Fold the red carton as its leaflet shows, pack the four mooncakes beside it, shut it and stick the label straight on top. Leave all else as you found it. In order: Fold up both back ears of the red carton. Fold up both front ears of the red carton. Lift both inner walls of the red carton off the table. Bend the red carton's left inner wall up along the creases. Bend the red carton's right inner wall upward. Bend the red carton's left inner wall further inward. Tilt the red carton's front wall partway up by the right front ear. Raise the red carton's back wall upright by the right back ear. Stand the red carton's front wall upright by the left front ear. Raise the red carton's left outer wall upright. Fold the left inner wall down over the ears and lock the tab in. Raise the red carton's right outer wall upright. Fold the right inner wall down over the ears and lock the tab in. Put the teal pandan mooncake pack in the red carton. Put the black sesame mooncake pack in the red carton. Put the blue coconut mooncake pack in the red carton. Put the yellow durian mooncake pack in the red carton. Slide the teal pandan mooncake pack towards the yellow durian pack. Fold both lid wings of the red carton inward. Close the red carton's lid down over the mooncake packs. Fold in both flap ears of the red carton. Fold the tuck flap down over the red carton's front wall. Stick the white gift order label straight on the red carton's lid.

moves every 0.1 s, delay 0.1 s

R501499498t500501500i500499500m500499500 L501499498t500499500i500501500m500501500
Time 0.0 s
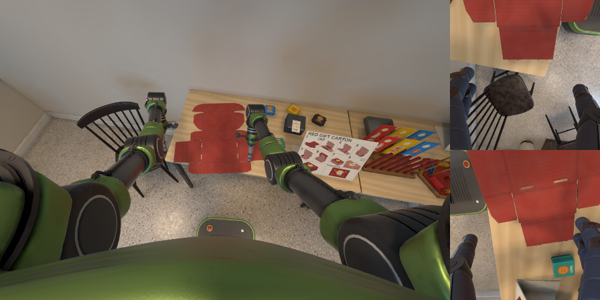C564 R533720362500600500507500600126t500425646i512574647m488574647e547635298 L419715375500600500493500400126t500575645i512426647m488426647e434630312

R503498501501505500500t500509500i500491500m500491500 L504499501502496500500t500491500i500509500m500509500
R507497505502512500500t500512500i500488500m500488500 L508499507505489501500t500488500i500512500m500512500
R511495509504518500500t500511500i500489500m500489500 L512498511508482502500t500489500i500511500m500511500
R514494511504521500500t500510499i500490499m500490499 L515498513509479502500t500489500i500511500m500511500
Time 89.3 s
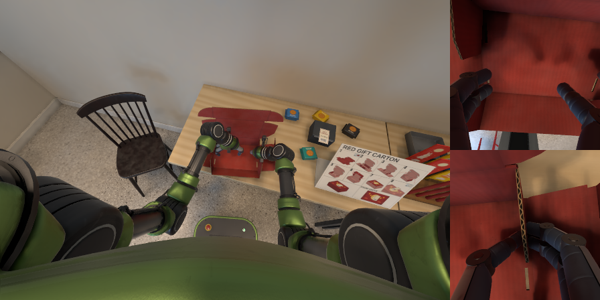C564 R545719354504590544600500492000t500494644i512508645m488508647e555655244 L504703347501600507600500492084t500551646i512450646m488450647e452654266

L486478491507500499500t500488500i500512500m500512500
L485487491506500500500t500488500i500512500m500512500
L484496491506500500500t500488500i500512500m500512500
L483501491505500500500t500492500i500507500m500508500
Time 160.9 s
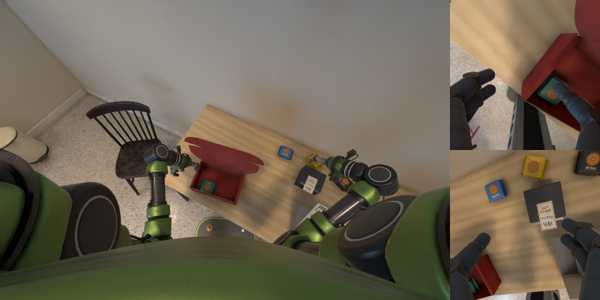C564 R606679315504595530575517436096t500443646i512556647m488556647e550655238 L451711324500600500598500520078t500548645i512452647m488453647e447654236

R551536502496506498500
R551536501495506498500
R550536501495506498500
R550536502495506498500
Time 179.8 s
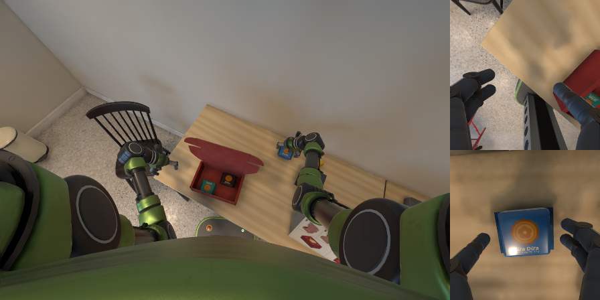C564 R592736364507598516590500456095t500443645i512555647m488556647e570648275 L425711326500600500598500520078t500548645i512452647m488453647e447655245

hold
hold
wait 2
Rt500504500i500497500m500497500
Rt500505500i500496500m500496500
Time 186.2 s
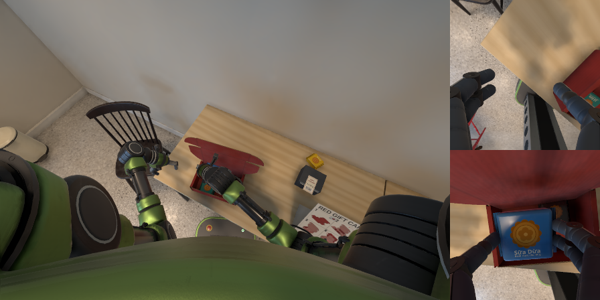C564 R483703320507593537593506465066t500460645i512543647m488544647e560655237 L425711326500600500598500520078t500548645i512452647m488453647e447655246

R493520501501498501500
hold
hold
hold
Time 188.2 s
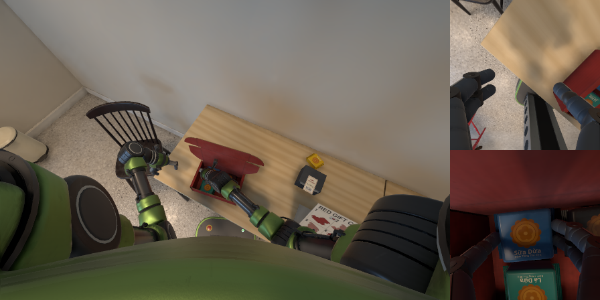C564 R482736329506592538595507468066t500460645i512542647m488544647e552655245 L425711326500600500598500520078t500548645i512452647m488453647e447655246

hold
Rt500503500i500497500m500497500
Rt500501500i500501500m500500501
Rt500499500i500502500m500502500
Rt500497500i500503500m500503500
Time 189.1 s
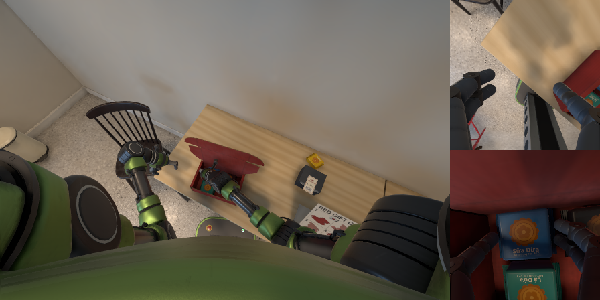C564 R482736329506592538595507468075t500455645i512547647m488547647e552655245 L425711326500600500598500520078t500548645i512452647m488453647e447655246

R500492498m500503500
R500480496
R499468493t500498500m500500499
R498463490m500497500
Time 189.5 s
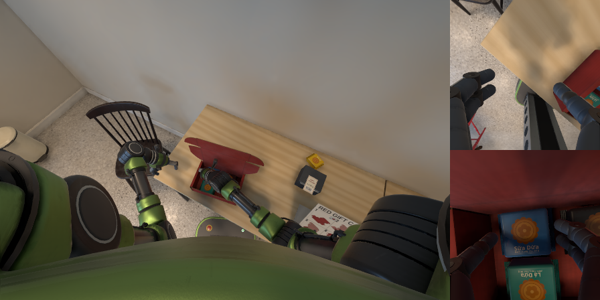C564 R482732329506592538595507468077t500454645i512547647m488550647e553655244 L425711326500600500598500520078t500548645i512452647m488453647e447655245

R496462487t500498500
R495463485
R496462486m500499500
R496458490499501500500i500500499
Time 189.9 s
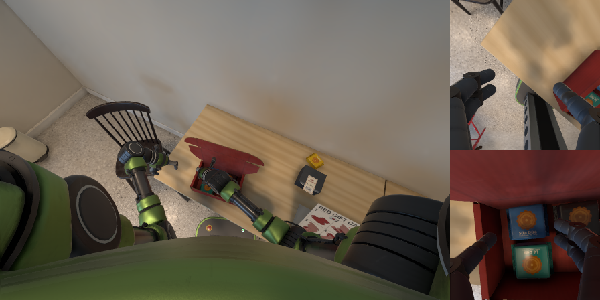C564 R480720325506592538595507468078t500452645i512547647m488547647e556655241 L425711326500600500598500520078t500548645i512452647m488453647e447655246

R498452496499503500500
R498444503498505501500
R500439509498506501500i500501500
R500436513497506501500
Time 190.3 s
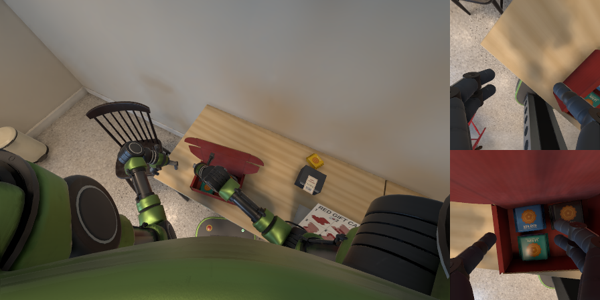C564 R479703324506593536593508465078t500452645i512546646m488547647e557655240 L425711326500600500598500520078t500548645i512452647m488453647e447655246

R501436514497506501500
R500436514497506501500
R501436514498507501500
R502437514498507501500
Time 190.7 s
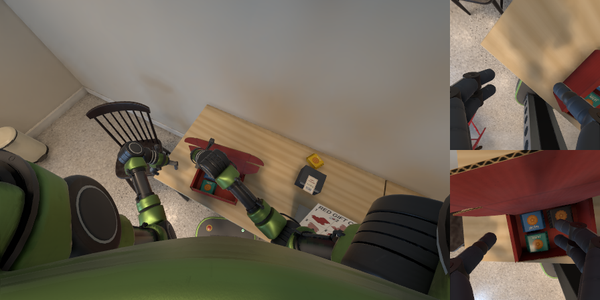C564 R479681329507594533590508458078t500452645i512547646m488547647e552655245 L425711326500600500598500520078t500548645i512452647m488453647e447655246

R506441518497507501500
R513447525496508502500
R523460531497508502500
R534476535498507502500
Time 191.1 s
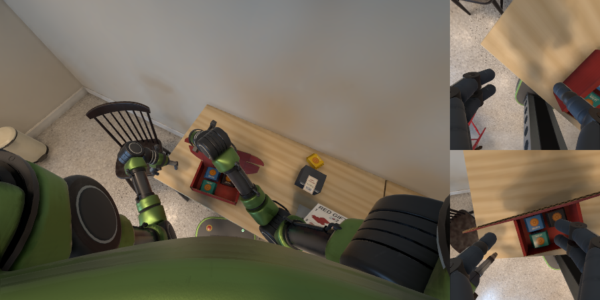C564 R482661336508596528586508450078t500452645i512547646m488547647e543654255 L425711326500600500598500520078t500548645i512452647m488453647e447655246

R544494532498506501500
R551508523498505501500
R556518513498505501500
R558523506498505501500
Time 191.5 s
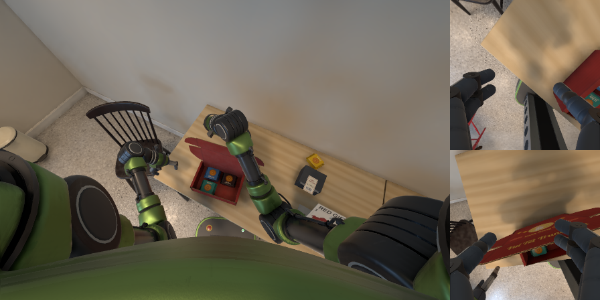C564 R496659346508596525582508444078t500452645i512547646m488547647e543653260 L425711326500600500598500520078t500548645i512452647m488453647e447655245

R560526502498506501500
R560526501498506501500
R560527501498506501500
R560527501498505500500
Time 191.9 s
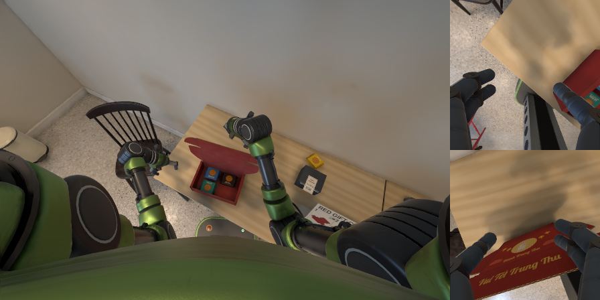C564 R516668347508597522578507438078t500452645i512547646m488547647e551655253 L425711326500600500598500520078t500548645i512452647m488453647e447655245

R559527501499505500500
R559526500498505500500
R559526500498506500500
R560526501498506500500
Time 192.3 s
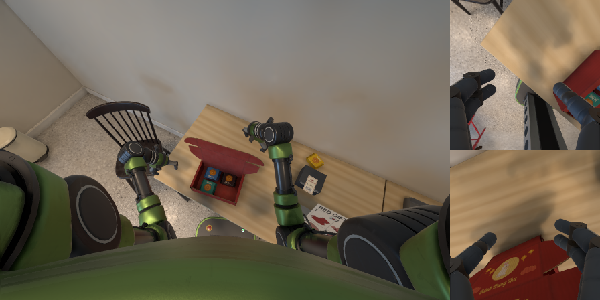C564 R537678348508598519574507433078t500452645i512547646m488547647e554655246 L425711326500600500598500520078t500548645i512452647m488453647e447655245

R560527501498506500500
R560527501498506501500
R559527501498505501500
R559526501498505500500
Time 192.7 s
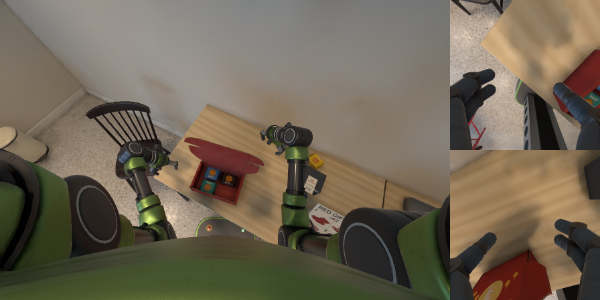C564 R557687349508598516569506428078t500452645i512547646m488547647e555655244 L425711326500600500598500520078t500548645i512452647m488453647e447655245

R559526501498505500500
R560526501498506500500
R560526501498506500500
R560526501498506500500
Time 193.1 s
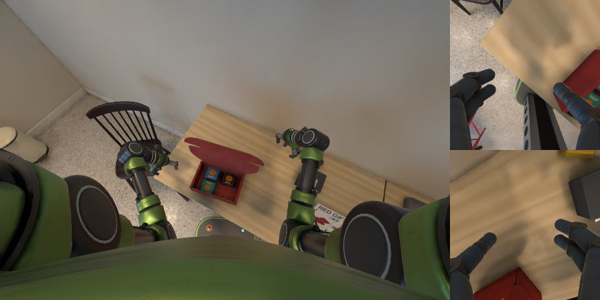C564 R577696349508599513565504424078t500452645i512547646m488547647e557655247 L425711326500600500598500520078t500548645i512452647m488453647e447655245

R559526501498505500500
R559526501498505500500
R559526501498505500500
R559526501498506500500
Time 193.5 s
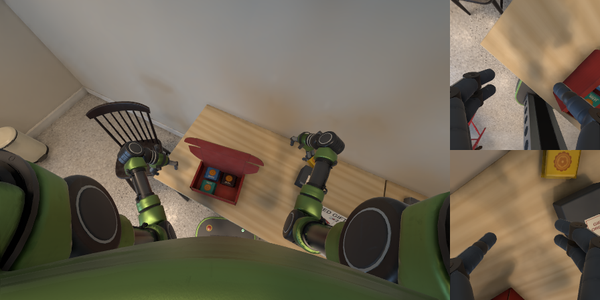C564 R598706350508599510560503420078t500452645i512547646m488547647e561654254 L425711326500600500598500520078t500548645i512452647m488453647e447655245

R559526501498506501500
R559526501498506501500
R559526501498505500500
R559526501498505500500
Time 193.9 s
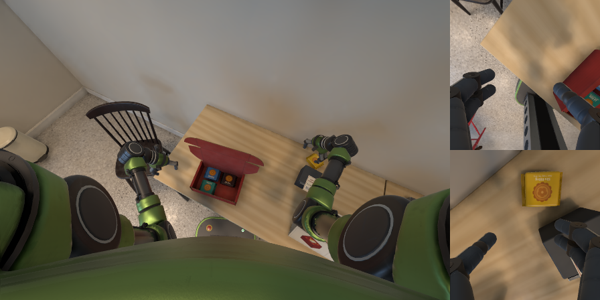C564 R618715350507600506554502416078t500452645i512547646m488547647e570652262 L425711326500600500598500520078t500548645i512452647m488453647e447655245

R548521500499504500500
R529512499
hold
R501499499
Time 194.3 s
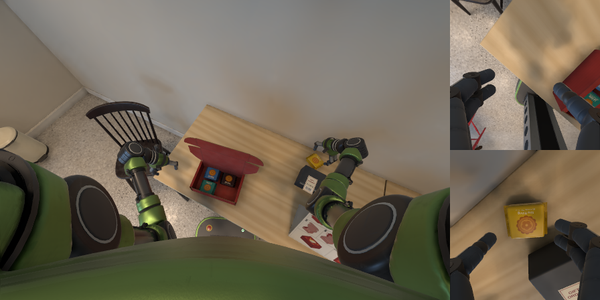C564 R633722350507600505551501414078t500452645i512547646m488547647e581647270 L425710326500600500598500520078t500548645i512452647m488453647e446655245

hold
hold
hold
hold
R499499500
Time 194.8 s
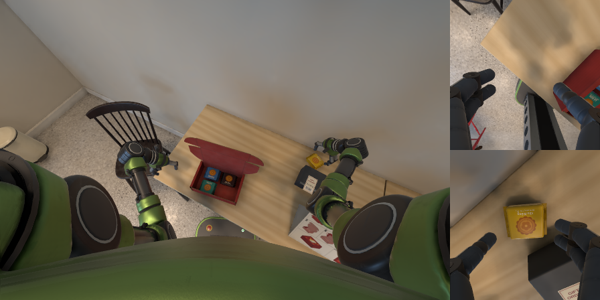C564 R633722351507600505550501414078t500452645i512547646m488547647e582647271 L425711326500600500598500520078t500548645i512452647m488453647e447655245

hold
hold
R498511498500501500500t500491500i500508500m500508500
R498522498i500509500m500509500
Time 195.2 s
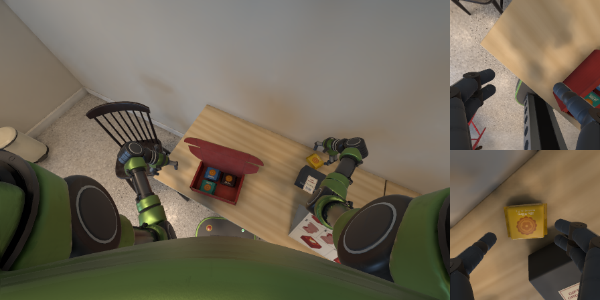C564 R633722351507600505550501414078t500452645i512547646m488547647e581647270 L425711326500600500598500520078t500548645i512452647m488453647e446655245

R498530498t500492500
R500529499
R500528499
R500524499
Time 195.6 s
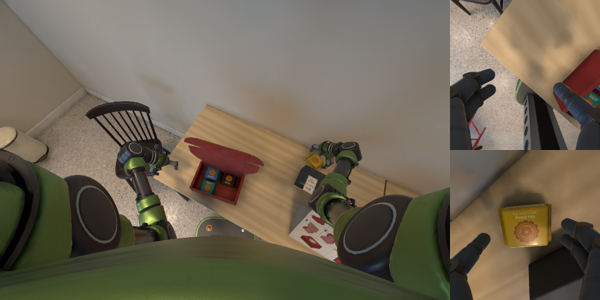C564 R633732351507600505550500413095t500443645i512556647m488556647e583646272 L425711326500600500598500520078t500548645i512452647m488453647e446655245

R499516498
hold
R499501499
hold
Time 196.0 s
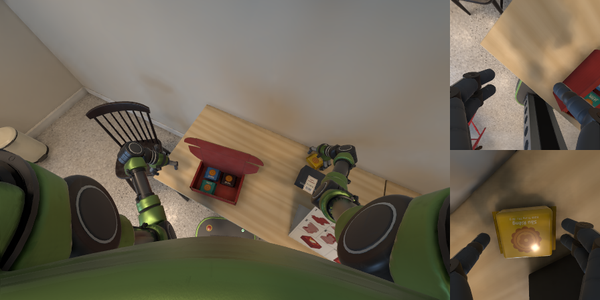C564 R633737350507600505550501413096t500443645i512556646m488556647e585644275 L425711326500600500598500520078t500548645i512452647m488453647e446655245

hold
Rt500504500i500495500m500497500
Rt500505500m500496500
Rt500505500i500495500m500496500
Rt500505500i500495500m500496500
Rt500505500i500495500m500496500
Rt500505500i500495500m500496500
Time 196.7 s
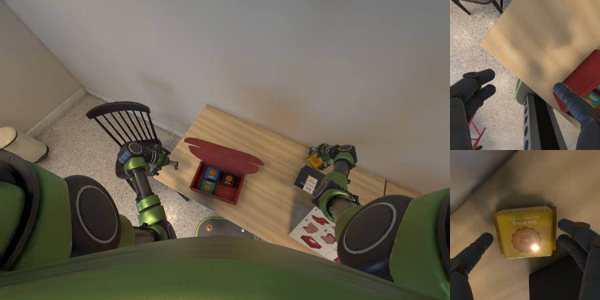C564 R633737350507600505550501413086t500448645i512551646m488552647e585644275 L425711326500600500598500520078t500548645i512452647m488453647e446655245

Rt500505500i500495500m500495500
Rt500505500i500495500m500495500
Rt500505500i500495500m500495500
Rt500505500i500495500m500495500
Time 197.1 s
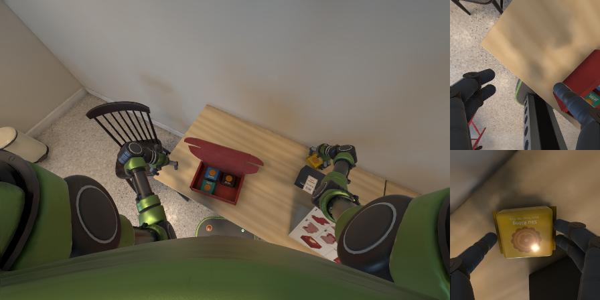C564 R633737350507600505550501413075t500454645i512545646m488547647e585644275 L425711326500600500598500520078t500548645i512452647m488453647e446655245

Rt500505500i500495500m500495500
Rt500501500i500499500m500495500
Rm500495500
Rt500503500i500498500m500498500
Rt500507500i500495500m500497500
Rt500509500i500494500m500496500
Rt500508499
Rm500495499
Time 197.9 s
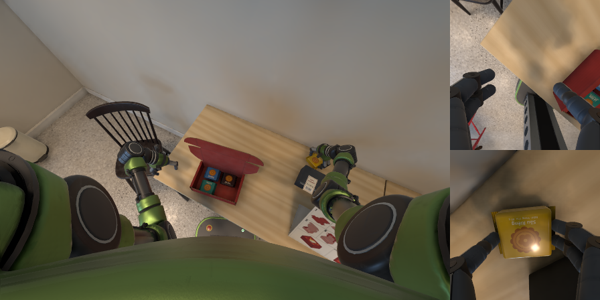C564 R633737350507600505550500413066t500459646i512542647m488542647e585644275 L425711326500600500598500520078t500548645i512452647m488453647e447655245

hold
Ri500493499m500494499
R499497499
R499486499
R497473499500499500500
R489463500500496499500
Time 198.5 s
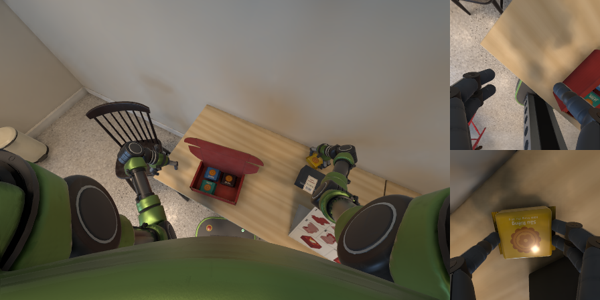C564 R633737350507600505550500413066t500459645i512541646m488542646e585644274 L425711326500600500598500520078t500548645i512452647m488453647e446655245

R478461499500491499500
R464462500500485499500
R454464500500480499500
R448466500500477499500
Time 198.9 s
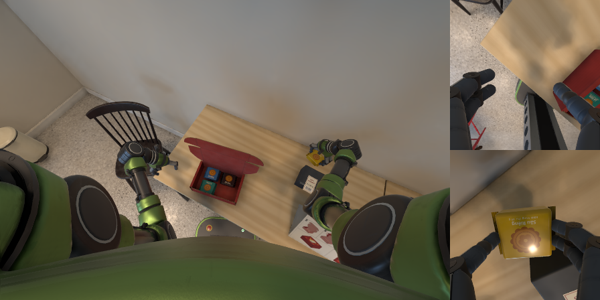C564 R627724351508600506557500418066t500459645i512541646m488542646e578648269 L425710326500600500598500520078t500548645i512452647m488453647e446655245

R446468498500476499500
R446471493500478499500
R447475487500481499500
R449481477501485499500
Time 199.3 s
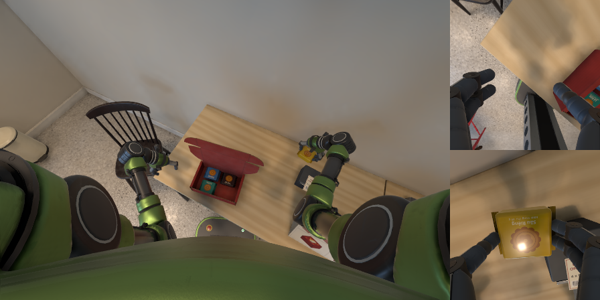C564 R609713350508599508577499436066t500459645i512541646m488542646e570652263 L425711326500600500598500520078t500548645i512452647m488453647e447655245

R451487469501489500500
R452493460501492500500
R453497456500494500500
R453499453500495499500
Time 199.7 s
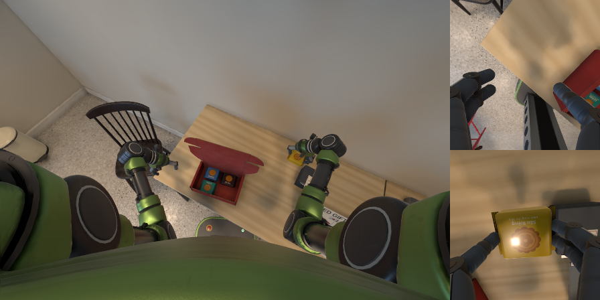C564 R592708341508599510586498449066t500459645i512541646m488542646e560655251 L425711326500600500598500520078t500548645i512452647m488453647e447655245

R454499452501496499500
R454499452501496499500
R454500451501496500500
R454500452501496500500
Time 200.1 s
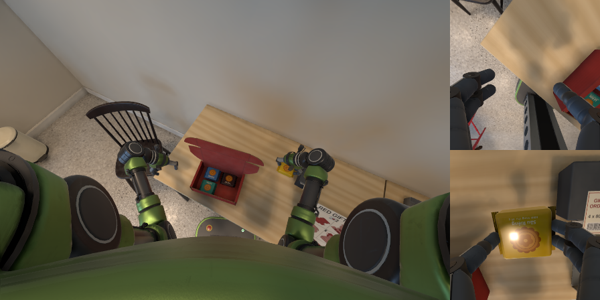C564 R576708326509599511589497454066t500459645i512541646m488542646e551655232 L425711326500600500598500520078t500548645i512452647m488453647e447655245

R454500451501496500500
R453499453501496499500
R452500456501496499500
R450501464500496499500
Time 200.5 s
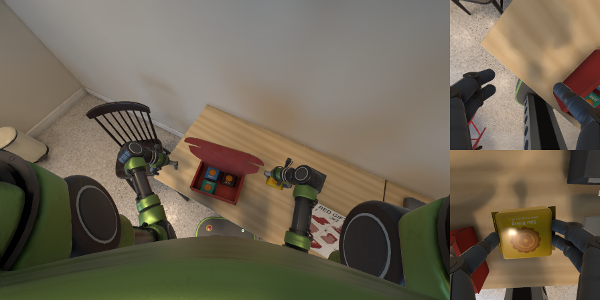C564 R560708309509599513591497458066t500459645i512541646m488542646e546650212 L425711326500600500598500520078t500548645i512452647m488453647e447655246

R448502473500496500500
R445503486500497500500
R441505496500497500500
R438506505500497500500
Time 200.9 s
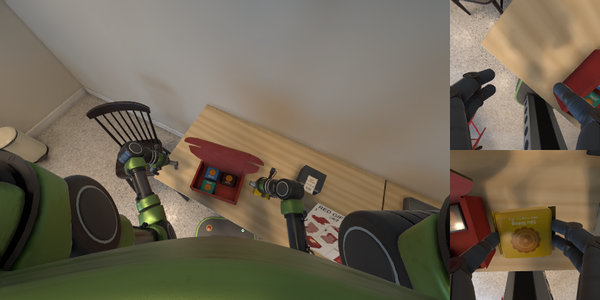C564 R542708300510599513592496462066t500459645i512541646m488542646e557645200 L425711326500600500598500520078t500548645i512452647m488453647e447655246

R436507510500497500500
R435506512499497500500
R434507512499497500500
R434506512499497499500
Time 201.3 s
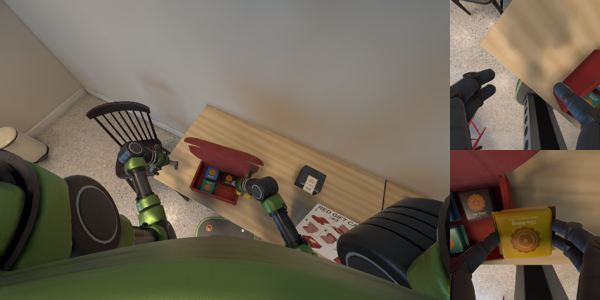C564 R521711302511598513593494465066t500459645i512541646m488542646e570649212 L425711326500600500598500520078t500548645i512452647m488453647e446655246

R438506511500497499500
R456503508500498500500
hold
hold
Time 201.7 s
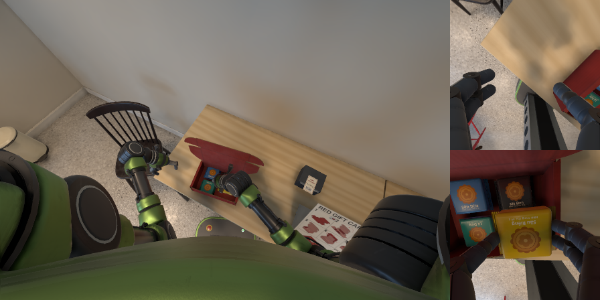C564 R500713306512598513594492468066t500459645i512541646m488542646e567654228 L425711326500600500598500520078t500548645i512452647m488453647e447655245

hold
hold
hold
hold
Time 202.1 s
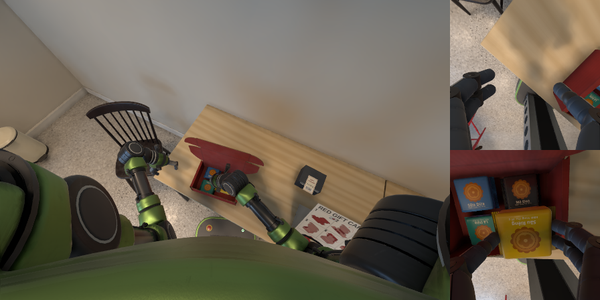C564 R498713306511599513595493468066t500459645i512541646m488542646e566654229 L425711326500600500598500520078t500548645i512452647m488453647e447655246

R501500499
hold
hold
hold
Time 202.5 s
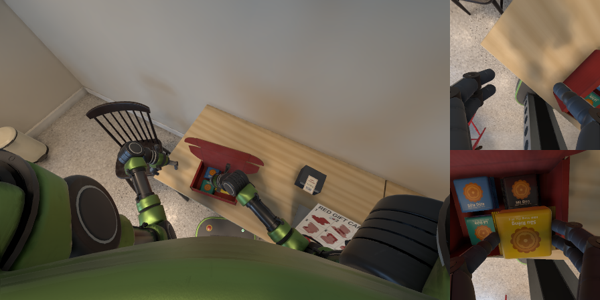C564 R499713306511599513595493468066t500459645i512541646m488542646e567654229 L425711326500600500598500520078t500548645i512452647m488453647e447655246

R500513498
R500527496
R499537495
R499538496
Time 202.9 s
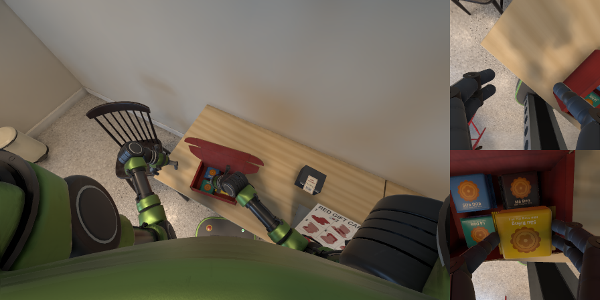C564 R499719306511599513595493468066t500459645i512541646m488542646e566654229 L425711326500600500598500520078t500548645i512452647m488453647e447655246

R499534497
R500531497
R500527497
R500525497
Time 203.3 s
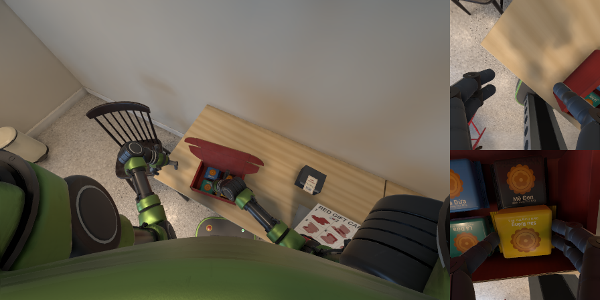C564 R498730305511599513595493468066t500459645i512541646m488542646e566654230 L425711326500600500598500520078t500548645i512452647m488453647e447655246

R500518498
hold
hold
hold
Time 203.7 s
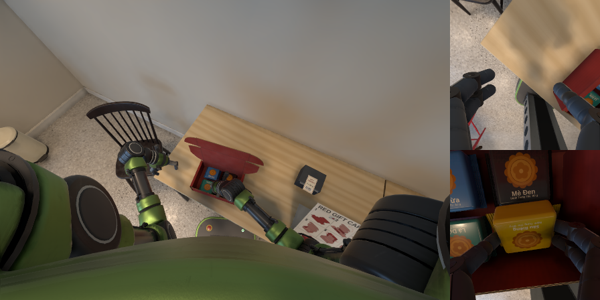C564 R498734306512598514594493468066t500460645i512543645m488543646e565654232 L425711326500600500598500520078t500548645i512452647m488453647e447655247

hold
hold
hold
hold
hold
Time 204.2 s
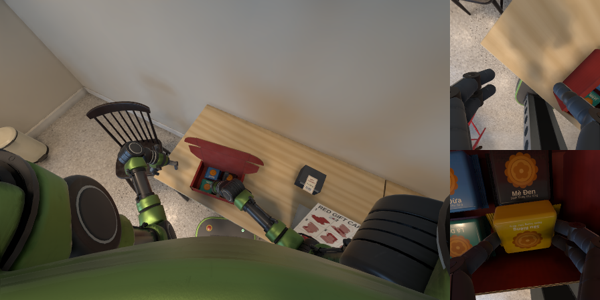C564 R498734306512598514594493468066t500461645i512544645m488544646e565654232 L425711326500600500598500520078t500548645i512452647m488453647e447655246

hold
hold
hold
hold
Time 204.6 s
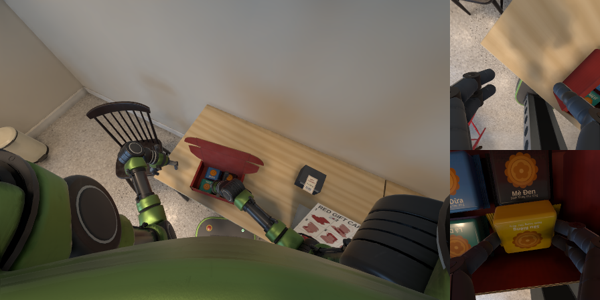C564 R498734306512598514594493468066t500461645i512544645m488544646e565654232 L425711326500600500598500520078t500548645i512452647m488453647e447655246

hold
hold
hold
hold
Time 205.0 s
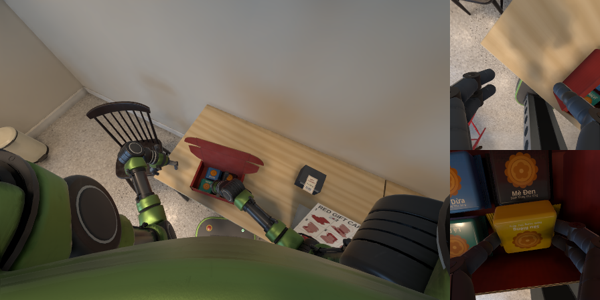C564 R498734306512598514594493468066t500461645i512543645m488544646e565654232 L425711326500600500598500520078t500548645i512452647m488453647e447655246

hold
hold
hold
hold
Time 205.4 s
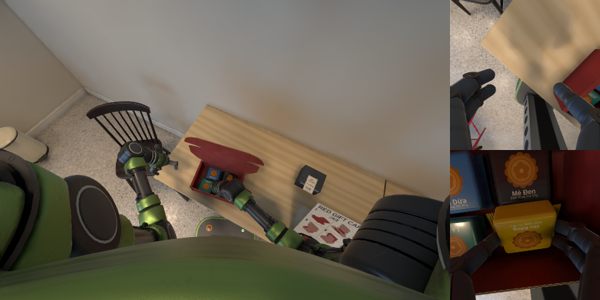C564 R498734306512598514594493468066t500461645i512543645m488544646e565654232 L425711326500600500598500520078t500548645i512452647m488453647e447655246

hold
hold
hold
hold
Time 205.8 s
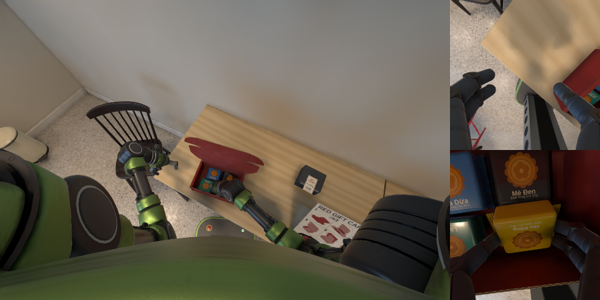C564 R498734306512598514594493468066t500461645i512543645m488544646e565654232 L425711326500600500598500520078t500548645i512452647m488453647e447655246

hold
hold
hold
hold
